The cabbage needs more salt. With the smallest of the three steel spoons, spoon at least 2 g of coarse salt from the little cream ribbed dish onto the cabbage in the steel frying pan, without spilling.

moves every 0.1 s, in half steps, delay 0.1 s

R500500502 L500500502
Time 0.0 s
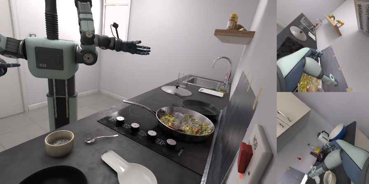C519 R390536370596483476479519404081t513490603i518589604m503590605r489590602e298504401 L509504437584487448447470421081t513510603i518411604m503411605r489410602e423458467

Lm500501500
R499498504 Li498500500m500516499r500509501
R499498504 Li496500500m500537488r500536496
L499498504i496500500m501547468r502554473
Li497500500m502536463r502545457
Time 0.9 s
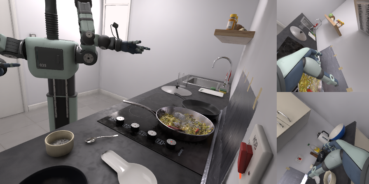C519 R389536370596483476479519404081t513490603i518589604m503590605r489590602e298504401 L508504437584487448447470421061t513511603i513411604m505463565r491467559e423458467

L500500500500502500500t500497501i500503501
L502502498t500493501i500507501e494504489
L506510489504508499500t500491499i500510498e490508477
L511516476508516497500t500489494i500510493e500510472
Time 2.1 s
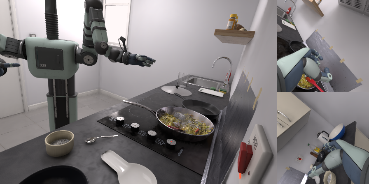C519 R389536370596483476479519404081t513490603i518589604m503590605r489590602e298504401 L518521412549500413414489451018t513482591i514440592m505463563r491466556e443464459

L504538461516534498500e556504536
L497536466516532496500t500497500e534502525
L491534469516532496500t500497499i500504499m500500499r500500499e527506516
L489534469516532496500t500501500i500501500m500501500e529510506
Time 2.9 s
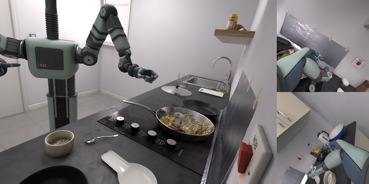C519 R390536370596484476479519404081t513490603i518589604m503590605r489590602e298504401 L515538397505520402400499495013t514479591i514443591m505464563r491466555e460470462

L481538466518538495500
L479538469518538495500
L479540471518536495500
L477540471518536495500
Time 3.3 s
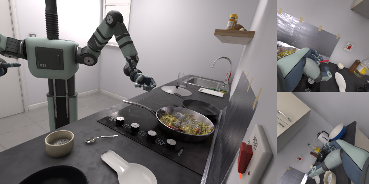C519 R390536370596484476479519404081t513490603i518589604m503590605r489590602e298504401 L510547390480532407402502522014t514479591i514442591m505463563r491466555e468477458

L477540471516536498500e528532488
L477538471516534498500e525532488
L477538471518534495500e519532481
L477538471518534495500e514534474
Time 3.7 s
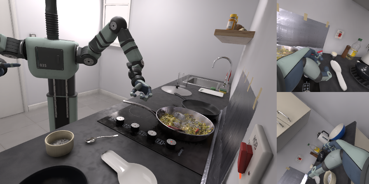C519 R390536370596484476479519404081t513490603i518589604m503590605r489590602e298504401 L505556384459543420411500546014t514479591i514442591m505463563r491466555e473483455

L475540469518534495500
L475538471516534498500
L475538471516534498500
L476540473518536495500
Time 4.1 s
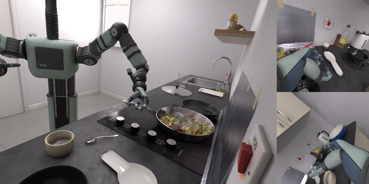C519 R390536370596484476479519404081t513490603i518589604m503590605r489590602e298504401 L500565378441553439426495567014t514479591i514442591m505463563r491466555e475491450

L474538474518534495500
L473536472516534496500
L474534474514532496500
L479530479512526498500
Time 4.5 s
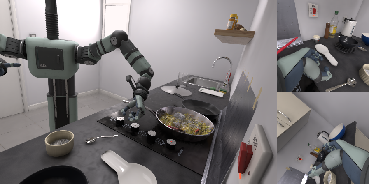C519 R390536370596484476479519404081t513490603i518589604m503590605r489590602e298504401 L495574372430561462445489583014t514479591i514442591m505463563r491466555e477501444

L483522484510520499500
L489512492506512497500
L491504497504506497500
hold
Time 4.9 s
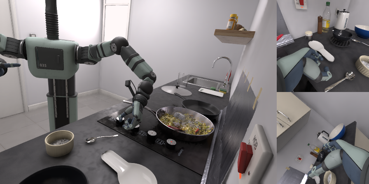C519 R390536370596484476479519404081t513490603i518589604m503590605r489590602e298504401 L492578370428564473454485587014t514479591i514442591m505463563r491466555e478506442

L496498501
hold
R498500502
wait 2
L497496505
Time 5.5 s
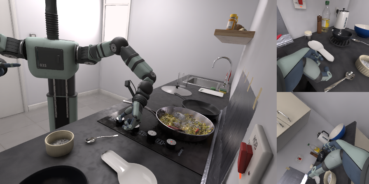C519 R390536370596484476479519404081t513490603i518589604m503590605r489590602e298504401 L492578370428564473454484587014t514479591i514442591m505463563r491466555e478506441

L495496505
hold
hold
hold
L494500503500500498500
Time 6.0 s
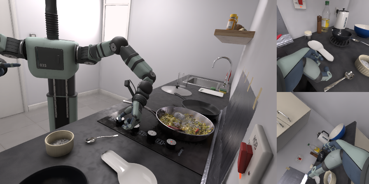C519 R390536370596484476479519404081t513490603i518589604m503590605r489590602e298504401 L492578370428564473454484587014t514479591i514442591m505463563r491466555e477506441

L489508506501500496500
L475518512506500489500
L464528518510500484500
L456536519511500480500
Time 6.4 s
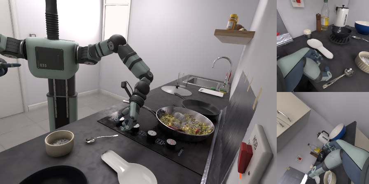C519 R390536370596484476479519404081t513490603i518589604m503590605r489590602e298504401 L488582372432569476453484587014t514479591i514442591m505463563r491466555e472502438

L455540521511498478500
L463538520511498480500
L470536517509500482500
L481536511508502487500
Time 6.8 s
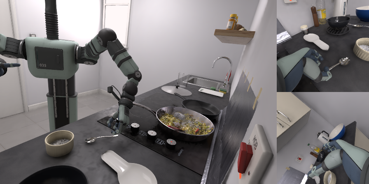C519 R390536370596483476479519404081t513490603i518589604m503590605r489590602e298504401 L480591376443580481450484585014t514479591i514442591m505463563r491466555e462499432

L491530505505502491500
L496520501503500493500
L498510500501500496500
hold
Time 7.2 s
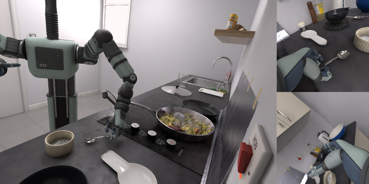C519 R390536370596484476479519404081t513490603i518589604m503590605r489590602e298504401 L479596377448584484449485585014t514479591i514442591m505463563r491466555e459501429

L498500502
hold
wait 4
L498502502e497510494
L498506502
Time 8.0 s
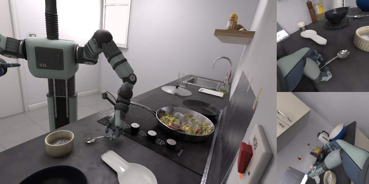C519 R390536370596483476479519404081t513490603i518589604m503590605r489590602e298504401 L479596377448584484450485585014t514479591i514442591m505463563r491466555e459501429

L498508502
L500506502
L500506502
L498506502
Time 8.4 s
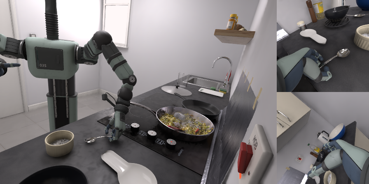C519 R390536370596483476479519404081t513490603i518589604m503590605r489590602e298504401 L479598377448584484450485585014t514479591i514442591m505463563r491466555e459503428

L498506502
L498498502
hold
Li500499501
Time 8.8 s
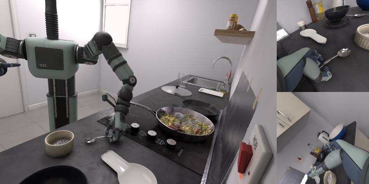C519 R390536370596483476479519404081t513490603i518589604m503590605r489590602e298504401 L479598377448584484450485585014t514479591i514442591m505463563r491466555e459503428

hold
hold
Li499499501
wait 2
L498500502t500499500i500501501
Lt500495500i500504500
Li500505500
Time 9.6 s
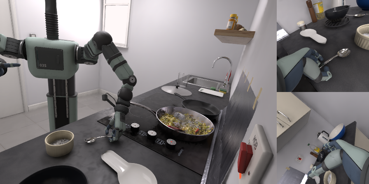C519 R390536370596483476479519404081t513490603i518589604m503590605r489590602e298504401 L479598377448584484450485585012t514478591i514443592m505463563r491466555e459503428

Li501505500
Lt500498500i501505500
L498498502i501505500
Lt500499500i500505500
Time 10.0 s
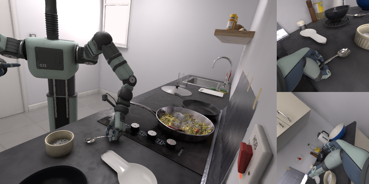C519 R390536370596483476479519404081t513490603i518589604m503590605r489590602e298504401 L479599377448584484450485585005t514474591i515449592m505463563r491466555e459503428

Lt500498500i500505500
Lt500497500i500505500
Lt500496500i501505500
Lt500496500
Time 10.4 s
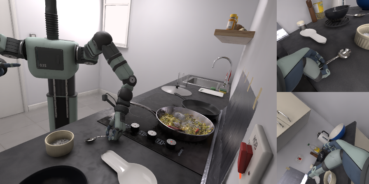C519 R390536370596483476479519404081t513490603i518589604m503590605r489590602e298504401 L479598377448584484450485585000t514471591i516455592m505463563r491466555e459503428

L498498502t500499499i500502499
Lt501497497i501504497m500500499r500500499
L498500502t501495497i501505497m500500498r500500498
Lm500500497
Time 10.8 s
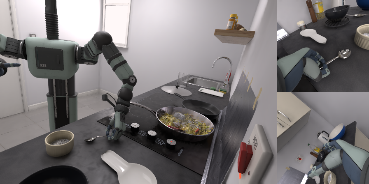C519 R390536370596483476479519404081t513490603i518589604m503590605r489590602e298504401 L479598377448584484450485585000t515471590i516457591m505463562r491466554e459503428

Lt500494498i500505498r500500498
Lt501493497m500500498
Li501505497m500500498
Lt501492496i501506497r500500499
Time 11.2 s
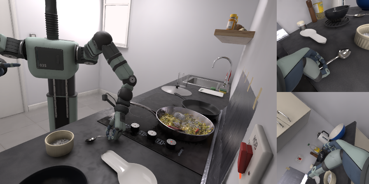C519 R390536370596483476479519404081t513490603i518589604m503590605r489590602e298504401 L479598377448584484450485585000t514471591i516457591m505463559r491466552e459503428

Lt501491495i501506496
Lt501490495i501507496m500500499r500500499
L498500502498500498500
L498500502495500497500t502489494i501507496m500500499r500499499
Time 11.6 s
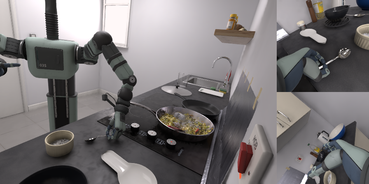C519 R390536370596483476479519404081t513490603i518589604m503590605r489590602e298504401 L479598377448584483450485585000t514470591i518458590m505463558r491466552e459503428

L498500502493500495500t502488494i499508496
L498498500491500495500
L498498500491500495500t503488493i501509495m500500499r500500499
L498500502491500495500t503487493i501510494
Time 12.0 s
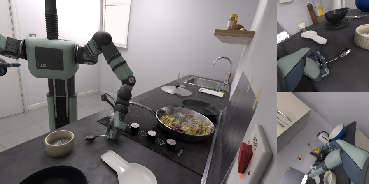C519 R390536370596483476479519404081t513490603i518589604m503590605r489590602e298504401 L479598377451584479449492586000t514469590i517458591m506463557r491465551e459503428

L498500502493500497500t503486492i501511493m500500498r500500498
Lm500500498
Lm500500498r500499498
Lt502490495i501508495m500500498r500499498
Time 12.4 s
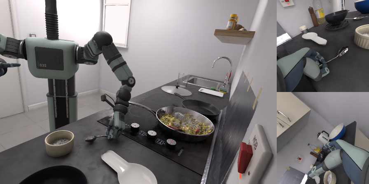C519 R390536370596483476479519404081t513490603i518589604m503590605r489590602e298504401 L479598377452584476449495586000t515468590i517458591m506463554r491464548e459503429

Lm500499498
L498496502
L498492502
L496480503502498502500
L491470505507494505500
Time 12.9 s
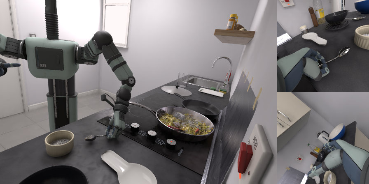C519 R390536370596484476479519404081t513490603i518589604m503590605r489590602e298504401 L479597377451584477449494586000t515468590i517458591m506462553r491464547e459501429

L483458509511488508500
L477452511516482514500
L473452510521478517500
L472460512523476519500
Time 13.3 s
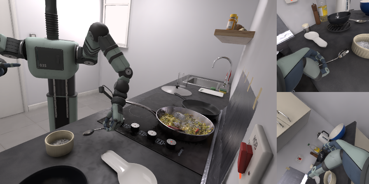C519 R390536370596483476479519404081t513490603i518589604m503590605r489590602e298504401 L475588379446582481440479577000t515469591i517458592m506462553r491464547e452491431

L472472512523476519500
L471484510523478519500
L471490510523478519500
L471494510523476519500
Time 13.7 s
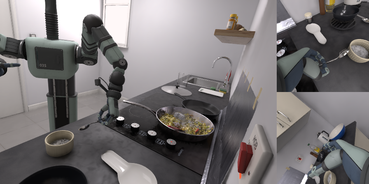C519 R390536370596483476479519404081t513490603i518589604m503590605r489590602e298504401 L469584381438577485432458561000t515469591i517458592m506462553r491464547e446486432

L471492508521476519500
L471492506521476519500
L471490506523478519500
L471490506523478519500
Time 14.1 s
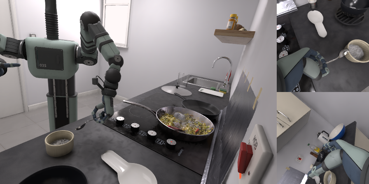C519 R390536370596483476479519404081t513490603i518589604m503590605r489590602e298504401 L462582382431571486431440540000t515469591i517458592m506462553r491464547e443483433

L472488504523476519500
L470488502521476519500
L472486500521478519500
L472486500523478519500
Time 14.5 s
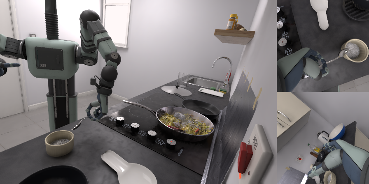C519 R390536370596483476479519404081t513490603i518589604m503590605r489590602e298504401 L456579382424563484435426516000t515469591i517458592m506462553r491464547e443482435

L473486498523476519500e508504499
L473486498521476519500
L471486496521478519500
L473484496523478519500
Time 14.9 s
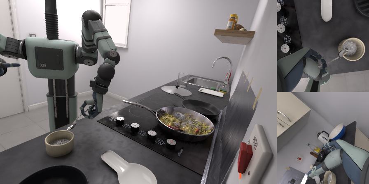C519 R390536370596483476479519404081t513490603i518589604m503590605r489590602e298504401 L450576381419556481445417492000t515469591i517458592m506462553r491464547e446482435

L475484494523476519500
L476484491523476519500
L476484491521476519500
L476482489521476519500
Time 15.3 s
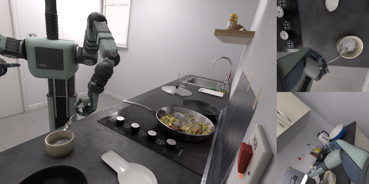C519 R390536370596483476479519404081t513490603i518589604m503590605r489590602e298504401 L445573379416548476460414469000t515469591i517458592m506462553r491464547e452484437

L478482489523476519500t503489494
L480484487523476519500
L480484487521476519500
L480484485521476519500
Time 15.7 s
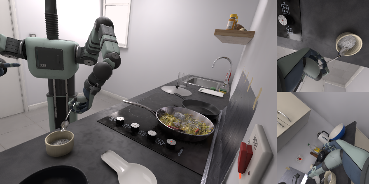C519 R390536370596483476479519404081t513490603i518589604m503590605r489590602e298504401 L440569376415542468478417449000t515468591i517458592m506462553r491464547e460488438

L481484485523476521500
L483484482523478521500
L485486482521478519500
L485488484519480517500
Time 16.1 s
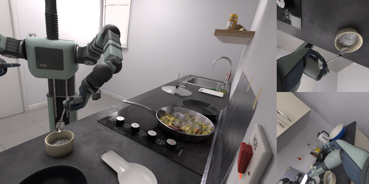C519 R390536370596484476479519404081t513490603i518589604m503590605r489590602e298504401 L437565371415536460500425434000t515468591i517458592m506462553r491464547e468496438

L490490489514484512500
L493492495509490507500
hold
hold
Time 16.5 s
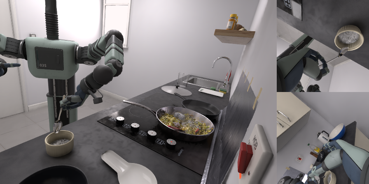C519 R390536370596483476479519404081t513490603i518589604m503590605r489590602e298504401 L436564369417534456510431428000t515468591i517458592m506462553r491464547e471499439

L499506504504498499500
L499514506508496499500
L499524508514494498500
L498530510516494498500
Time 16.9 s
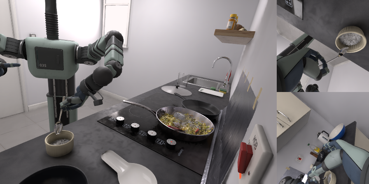C519 R390536370596483476479519404081t513490603i518589604m503590605r489590602e298504401 L436567370418537456511435425000t515468591i517458592m506462553r491464547e471501438

L498532510516494498500
L497530509516494498500
L499524504510496499500e503520493
L500520502e503516495
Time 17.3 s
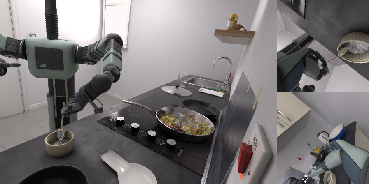C519 R390536370596483476479519404081t513490603i518589604m503590605r489590602e298504401 L436574371420543457513443419000t515468591i517458592m506462553r491464547e471504436

L500516502e501514496
L500514498495500497500
L501512496487500496500
L501508494483500496500
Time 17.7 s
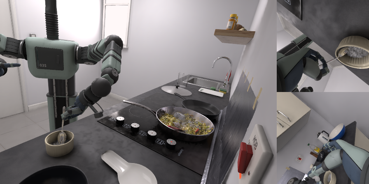C519 R390536370596483476479519404081t513490603i518589604m503590605r489590602e298504401 L436577370421542455513440421000t515468591i517458592m506462553r491464547e471505436

L501508492479500495500
L500510490479500495500
L502508488481500497500
L502506486485500496500
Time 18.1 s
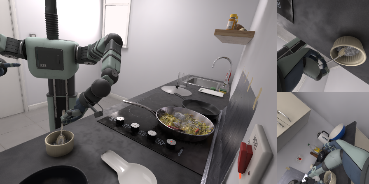C519 R390536370596483476479519404081t513490603i518589604m503590605r489590602e298504401 L437579367422537450511429430000t515468591i517458592m506462553r491464547e471503436

L504504485490500498500
L504504485491500497500
L502504488492500499500
L500502490492500499500
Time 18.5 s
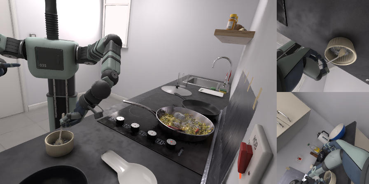C519 R390536370596483476479519404081t513490603i518589604m503590605r489590602e298504401 L438580363423535447510424436000t515468591i517458592m506462553r491464547e470505435

L500500498491500497500
L499500504487500496500
L498502510481500497500
L496502515477500495500
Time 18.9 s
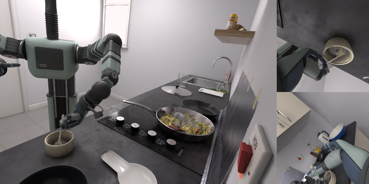C519 R390536370596483476479519404081t513490603i518589604m503590605r489590602e298504401 L438581363423531444508418443000t515468591i517458592m506462553r491464547e470503436

L496502517473500494500
L496500517469500493500
L496500517467500493500e498480510
L496502517464500491500
